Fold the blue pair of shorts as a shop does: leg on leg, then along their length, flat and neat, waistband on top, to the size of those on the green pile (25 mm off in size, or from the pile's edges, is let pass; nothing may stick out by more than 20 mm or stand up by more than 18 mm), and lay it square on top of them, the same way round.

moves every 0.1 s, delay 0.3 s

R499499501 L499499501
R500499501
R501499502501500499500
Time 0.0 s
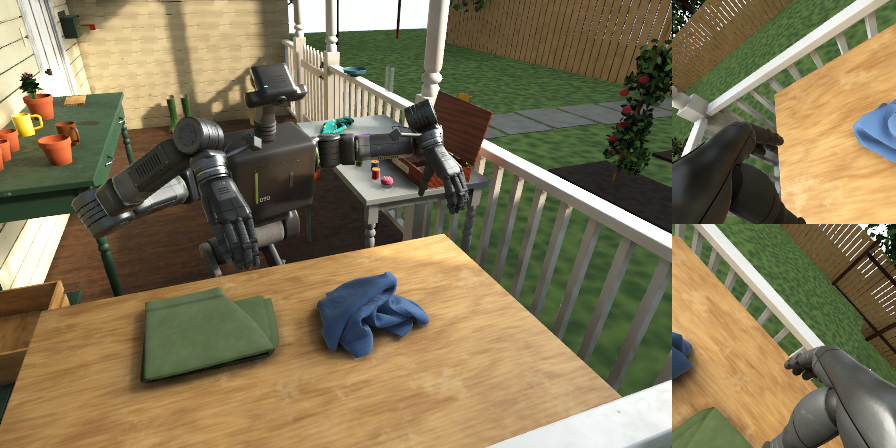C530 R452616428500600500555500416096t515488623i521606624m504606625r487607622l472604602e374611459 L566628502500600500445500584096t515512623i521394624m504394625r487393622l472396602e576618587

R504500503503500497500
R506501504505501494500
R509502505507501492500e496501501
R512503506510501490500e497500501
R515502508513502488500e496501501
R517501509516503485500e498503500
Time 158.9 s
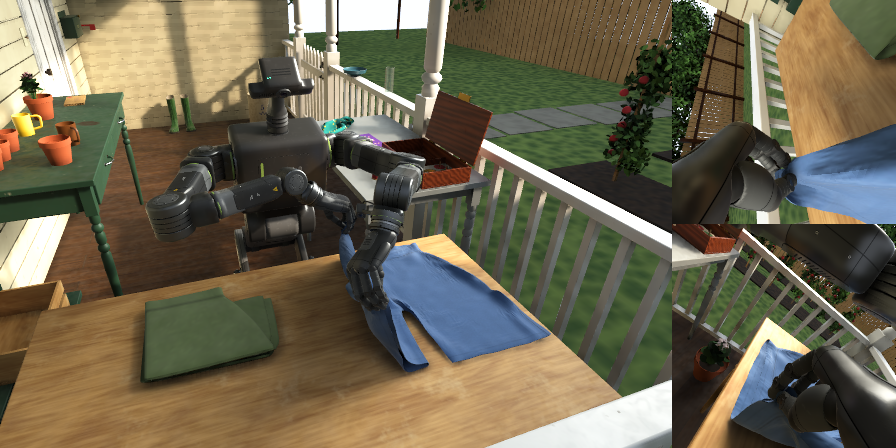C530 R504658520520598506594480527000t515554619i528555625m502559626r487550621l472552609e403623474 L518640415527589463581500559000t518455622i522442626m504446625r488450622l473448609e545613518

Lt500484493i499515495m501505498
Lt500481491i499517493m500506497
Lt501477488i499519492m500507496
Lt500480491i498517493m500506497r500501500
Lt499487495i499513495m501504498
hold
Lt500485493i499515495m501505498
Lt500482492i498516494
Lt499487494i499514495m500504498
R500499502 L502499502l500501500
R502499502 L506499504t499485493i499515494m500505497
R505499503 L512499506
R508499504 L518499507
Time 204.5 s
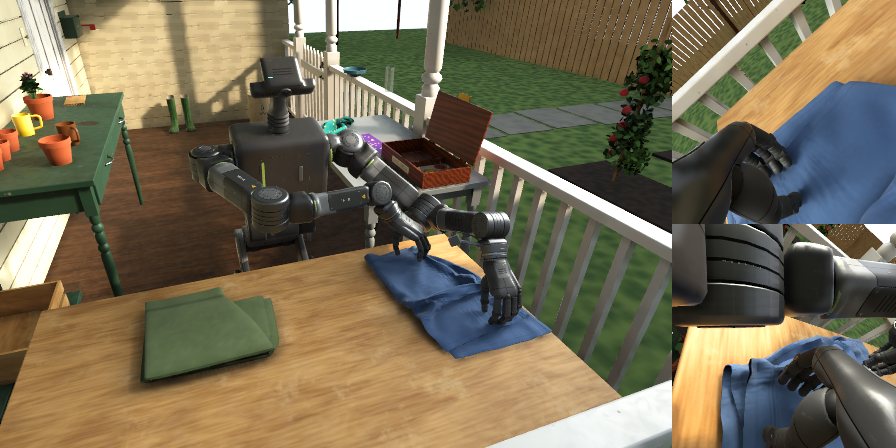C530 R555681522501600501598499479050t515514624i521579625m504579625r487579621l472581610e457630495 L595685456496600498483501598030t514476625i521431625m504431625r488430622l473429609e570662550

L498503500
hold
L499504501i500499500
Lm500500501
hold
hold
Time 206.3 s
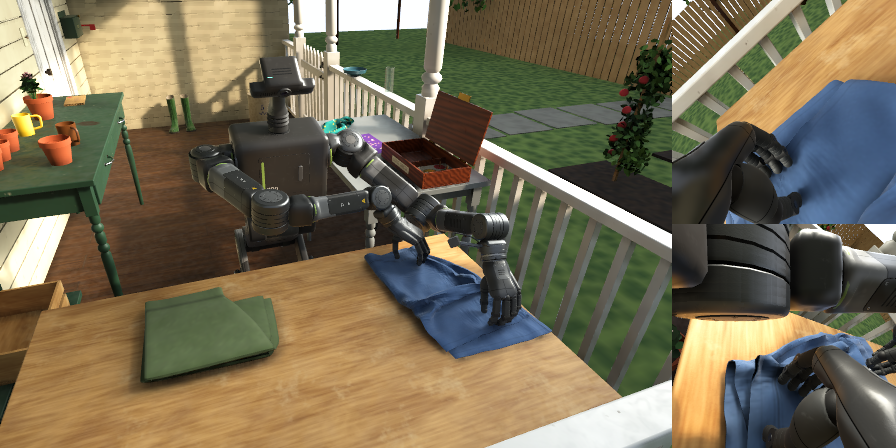C530 R555685522501600501598499479050t515514624i521579625m504579625r487579621l472581610e457632495 L595686457497600498483502598030t515476624i521431626m504431625r488430622l473429609e570663550

R497500505
R497501506t501500501i499500500
R497501505
R497500506t502499501
R496500506 Lm500498501
R496501506t503498500 Lt502500500
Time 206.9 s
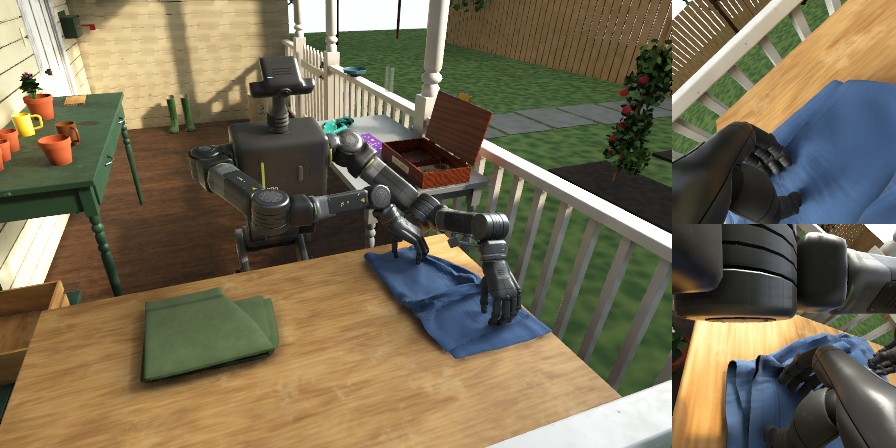C530 R554685524501600501598499479049t514515625i521579625m504579625r487579621l472581610e458632495 L595686456497600498483502598030t515476624i521431625m503431625r488430622l473429609e570663550

R497501506i501500500 Lm501498501
R497500506 Li501499500
R497500507t503498500
R497500506
R496501506t502498500
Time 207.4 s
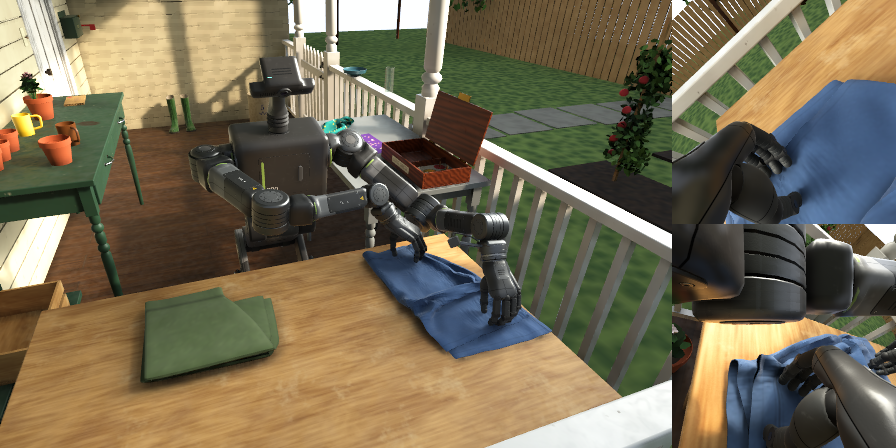C530 R554685526501600501598499479049t514515625i521579625m504579625r487579621l472581610e458632495 L595686456497600498483502598030t515476624i521431625m504431625r488430622l473429609e570663550

R496500506 Li500499500
R496500506
R497501506t502497500
R497501506 Lm499498501
R497500507
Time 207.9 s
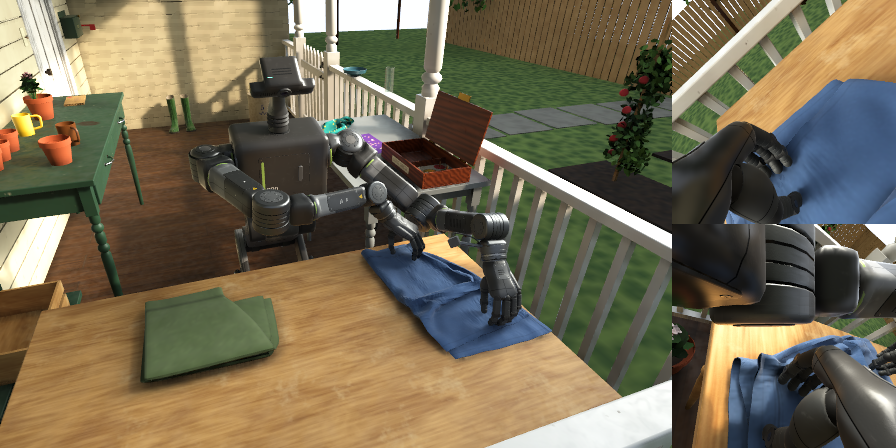C530 R552685529501600501598499479049t515515624i521579625m504579625r487579621l472581610e458632495 L595686456497600498483502598030t515476624i521431625m504431625r488430622l473429609e570663550

R497500506
Li499499501
hold
Lt501500501
Rt501499500
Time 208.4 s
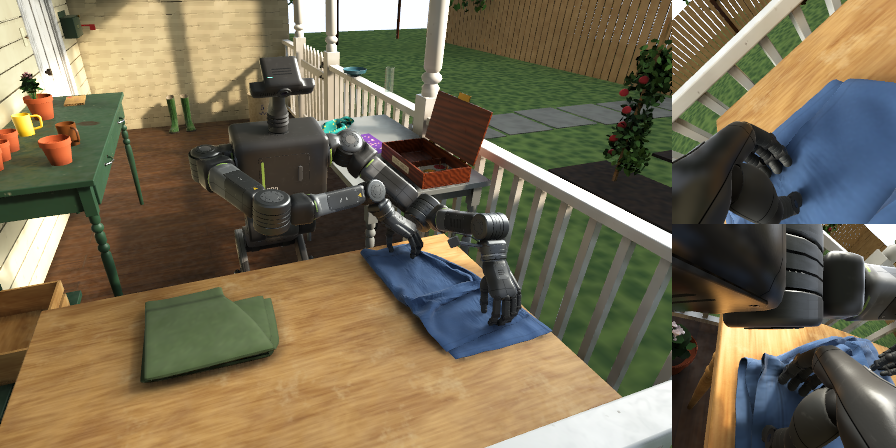C530 R552685531501600501598499479051t516514624i521579625m504579625r487579621l472581610e458632496 L595686456497600498483502598030t515476624i521430625m504431625r488430622l473429609e570663550

Li500499500
Ri499500500 Lt501500500
R499501501t500499500
R498501501499500499500i500499500 Lm501498501
R498501502499499499500
R498501502499498500500 Li501499499m501498500
R498501504500497500500
R497501505500496500500t501499501
R497501505500496500500 Lm500498501
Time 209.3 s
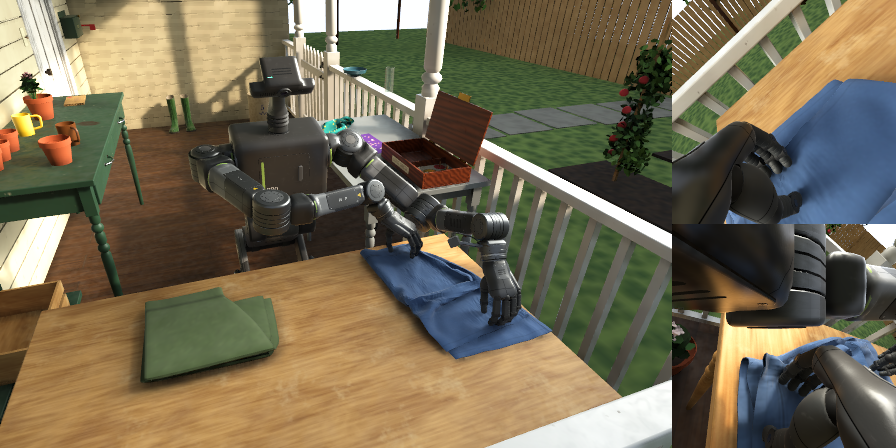C530 R552685531502600500598498480050t515514624i521579625m504579625r487579621l472581610e458632496 L595686457497600498483502598030t515475625i521431626m504431626r488430622l473429609e570663550

R497501505500496500500 Li500500501m499498501
R497501505501496500500 Lt500501500
R496501505501496500500t502498500 Li500501501
R497501505500496501500 Lt500501499
R497501505500496501500
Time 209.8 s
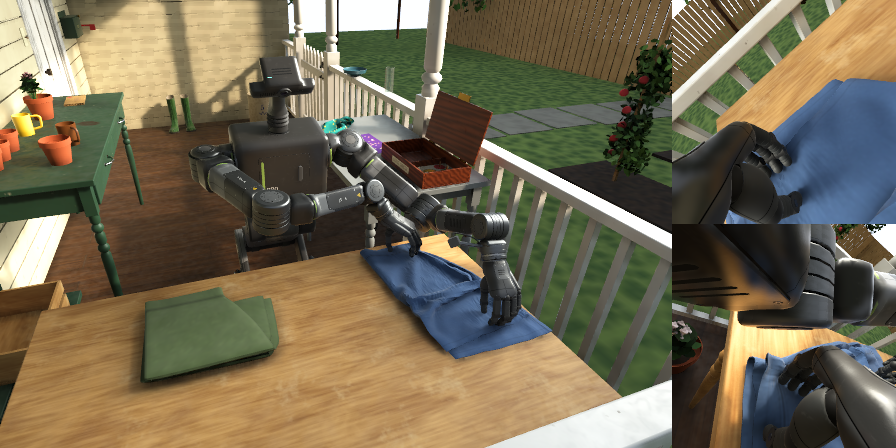C530 R551685533501600499599499486050t514515625i521579625m504579625r487579621l472581610e458633495 L595686457496600498483501598030t515475625i521430625m504430625r488430622l473429609e570663550

R497501506500496500500
R497501506500496500500 Lt501500500i499500500m500498501
R497501506500496501500
R497501506501496501500i501499500
Lt501499501
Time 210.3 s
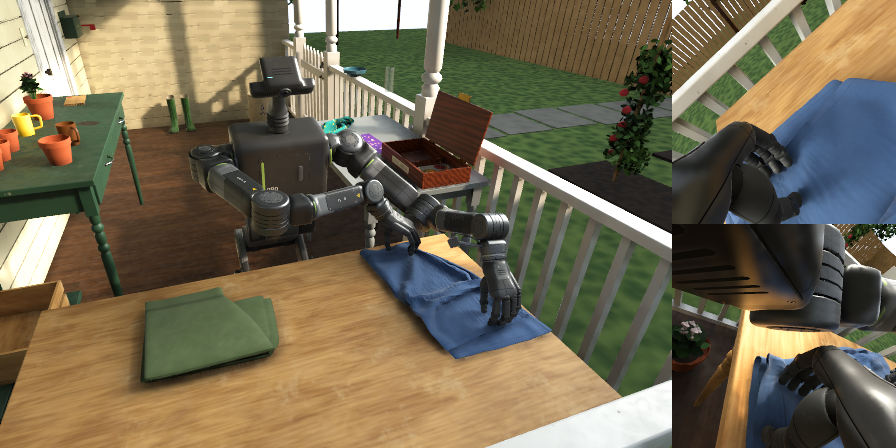C530 R550685535501600500600499492051t516513625i520579625m504579625r487579621l472581610e457633495 L595686456496600498483502598030t515476624i521431626m504431625r488430622l473429609e570663550

Rt499500500
R498501502i502499501 Li500500499
Rt499501500
Rm500500501
Li501499500
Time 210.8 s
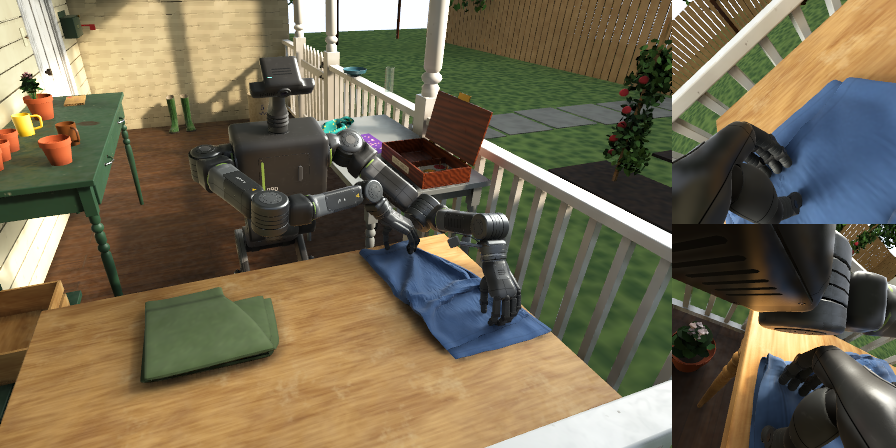C530 R550685536501600500600499496051t515514625i521579626m504580625r487579621l472581610e457633495 L595686456496600498483502598030t515476624i521431625m504430625r488430622l473429609e570663550

Ri501499500
R498502502m499500500
R498503502 Lm500499501
R498504502i501499500
Ri501499499
Li500500501
hold
Li500501501
Rm501500500
Lt500499500
hold
Rt500501499i502499500 Li499500500
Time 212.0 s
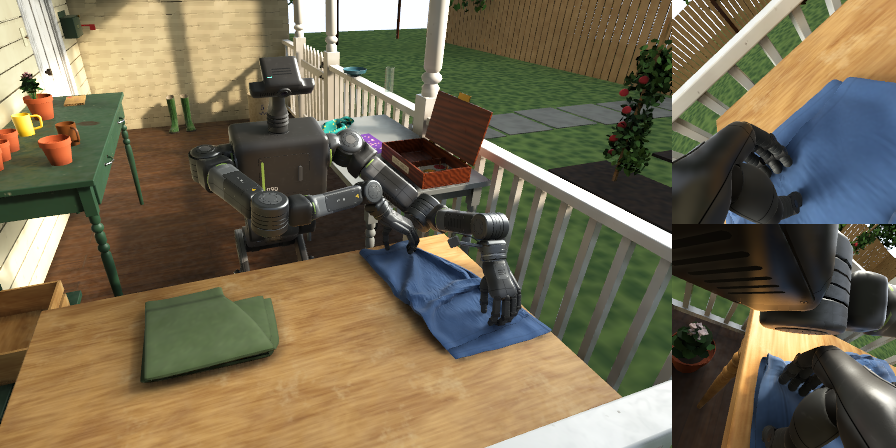C530 R550685536501600500600499496051t515514625i521579625m503579625r487579621l472581610e457633495 L595686456496600498483502598030t515476625i521431626m504431625r488430622l473429609e570663550

L499503501
R498504502i501499501 Li500499499
Rt500501500 L500503500500500499500
L500502499
L500502497500501500500t500499500
L501502495m500498501
Ri501499500 L501501494500501500500
Rt500501501 L501501494
L501502494500501500500
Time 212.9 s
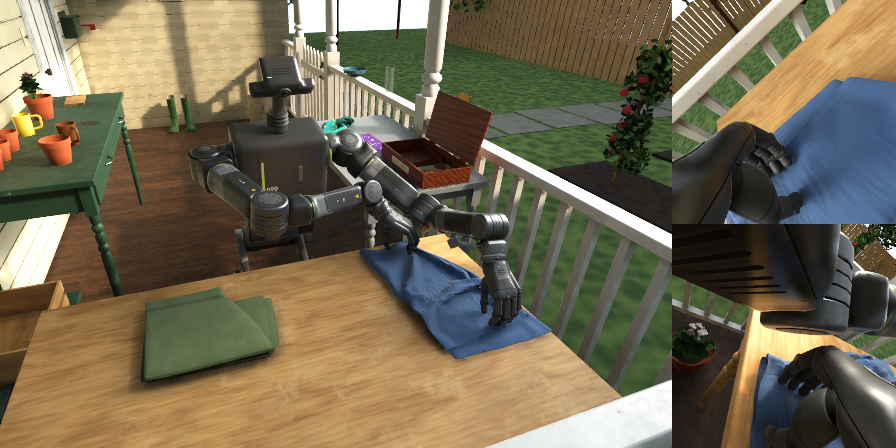C530 R550686536502600500600498496050t515514624i521579626m504579625r487579621l472581610e457633495 L596686456497600498483502599031t515477625i521431625m504431625r488430622l473429609e569662549

R498504502 L502501494500502500500t500497499m500497501
L502501493i500500501
L502501493500502500500
L501501493
L501501494i500499500
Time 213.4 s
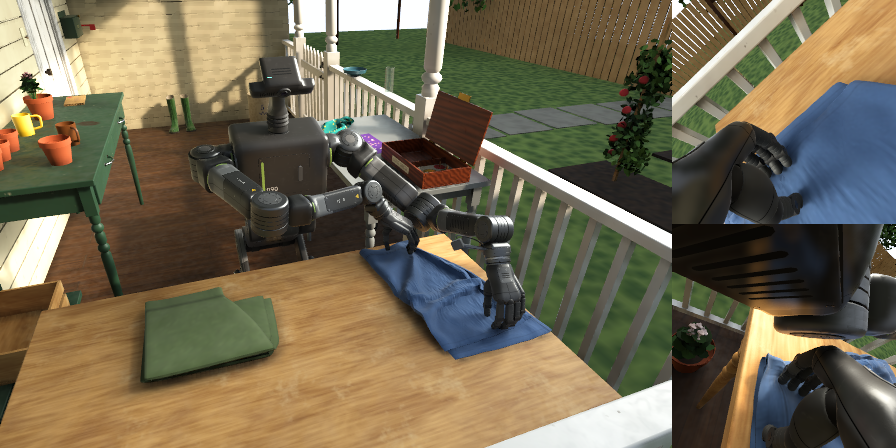C530 R550686536502600500600498496050t515515625i521579625m504579625r487579621l472581610e457633495 L597685452497600498485501599030t515476625i521431625m504431626r488430622l473429609e568659545

Rt500500499 L501501493500501499500t499498500
L501501493500502499500m500497500
L501501493500502500500
L502501493
Rm500500501 L502501494500501500500m500499500
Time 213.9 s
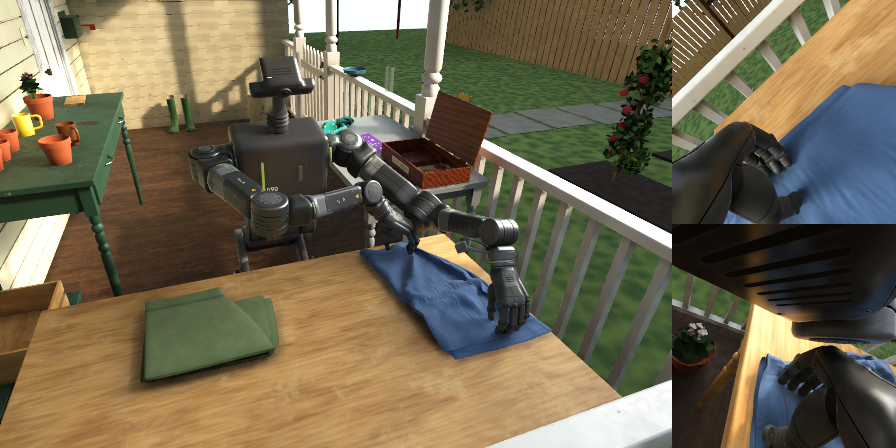C530 R550686536501600500600499496050t515514624i521579625m504579625r487579621l472581610e457633495 L598686449497600498487501599031t515476624i521431626m504430626r488430622l473429609e567656542

L501501494t500496499
Ri500500501 L499499501500500500500i500501500
Lm500500501
Lt500496500m500501501
Rt501501501i501500500 Lm500502500
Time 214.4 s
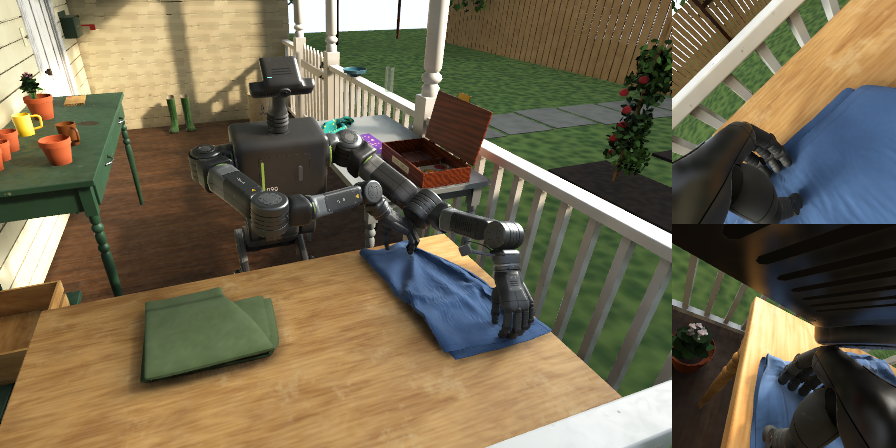C530 R550685536502600500600498496050t515514624i521579625m504579625r487579621l472581610e457633495 L599686446497600499489501599032t515477624i521430626m504429625r488430622l473429609e566653538

L499499500
Lm500502499
R497501502t501500500i501501499m500502500r500501500l500501500 L499496500t500500499i500499500m500501499r500499500l500499500
R496495502m500501500e500503501 L499491501t500499500i500500499m500502500r499500500l499500500
R495488501t500497500i500503500m500503500r501503500l500503500e499501499 L499485502t500503500i500497500m500498500r500498500l500497500
R494480499t499499500i500501500m500501500r501501500l500501500 L498479503t500502500i500499500m500499500r500499500l500499500e505492502
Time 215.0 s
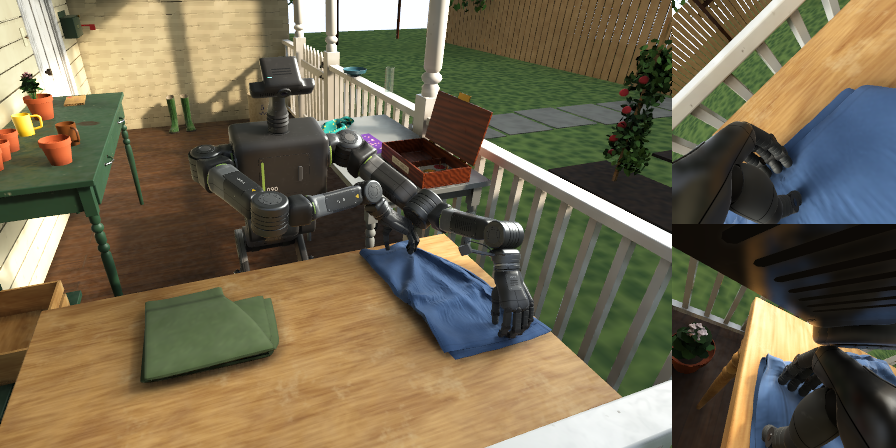C530 R549685536501600500600499496050t515514625i521579625m504579626r487580621l472581610e457633495 L598685446496600499489501599028t515474624i521431626m504431625r488430622l473428609e566653539

R493478496500503500500t499496500i500504501m500504500r500504500l500504500 L497479504t500506500i500495500m500495500r500495500l500495500
R493482493501507500500t499499500i499500500m500500499r500501500l500501500 L498482506499499501500t500501500i500499500m500499500r500499500l499500500
R493487489502511500500t500495500i500504500m500504500r500504500l501503500 L498488508t500506500i500495500m500495500r500495500l500495500
R494489484502512499500t500499500i500500499m500501500r500501500 L499490511499499502500t500501500i500499500m500498500r500499500l500499500
R495490481502512499500t500495500i500505500m500505500r500505500l500504499 L499491513t500506500i500495500m500494500r500495500l500494500
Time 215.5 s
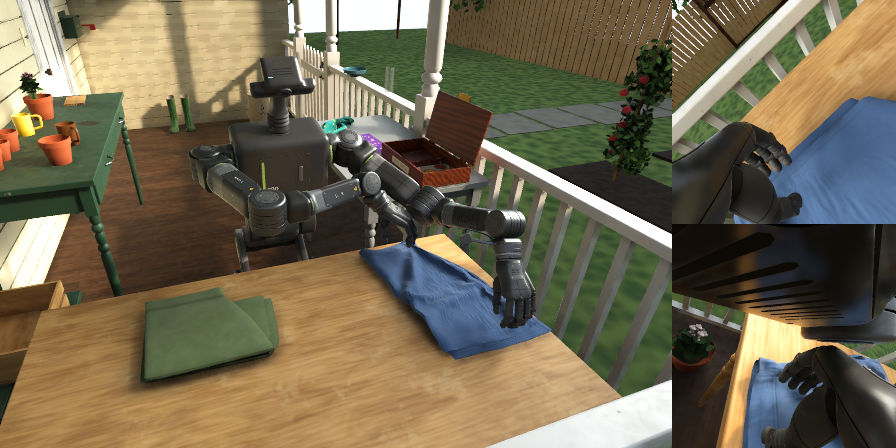C530 R547678535501600501600500492056t515511625i521583626m504583625r488583621l472586610e455631493 L598677448496600498489501599036t515478624i521427625m504428625r487427622l472425609e568651540

R495491477502512499500t500499500i500501500m500501500r500501500l500502500 L500491515499499502500t500502500i500498500m500498500r500498500l500498500
R496491475502512500500t500495500i500505501m500505500r500505500l500503499 L499492516499499502500t500506500i500495500m500495500r500495500l500495500
R497492473502513500500t500499500i500501500m500501500r500501500l500501500 L500493517499499502500t500502500i500498500m500498500r500498500
R498494472502513499500t500494500i500505500m500505500r500505500l500504499 L499494518499499502500t500506500i500495500m500495500r500495500l500496500
R499495471501513499500t500498500i500501500m500502500r500502500l500502500 L500495518t500502500i500497500m500497500r500497500
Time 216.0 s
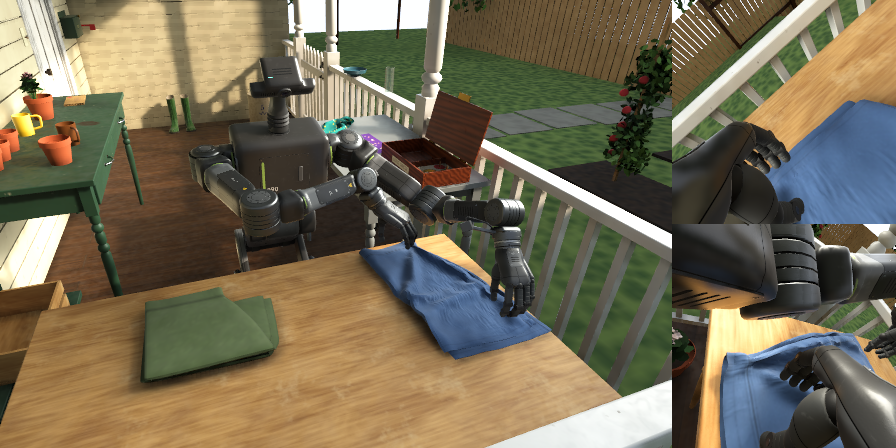C530 R545673524502600504596499470064t515508625i521587625m504587625r488587621l472590609e451629490 L599673454493600497487503599045t515483624i521423625m504422625r487422622l472420609e572654546

R500496472501512499500t500494500i500505500m500505500r500505500l500504498 L499496518500499502500t500505500i500495500m500496500r500495500l500496500
R500496472502512499500t500498500i500502500m500502500r500502500l500502499e496492497 L499496518499499502500i500498500m500497500r500497500l500494500
R500498473502512499500t500495500i500505500m500505500r500505500l500505498e497490497 L497498517499499502500t500505500i500495500m500496500r500496500l500496500
R502498475501512499500t500498500i500502500m500502500r500502500l500501500e499493499 L497498516500499502500t501505500i500498500m500496500l500496499
R502500476501512499500t500495500i500505500m500505500r500505500l500503499 L496499516500499502500t501505500i500495500m500496500r500496500
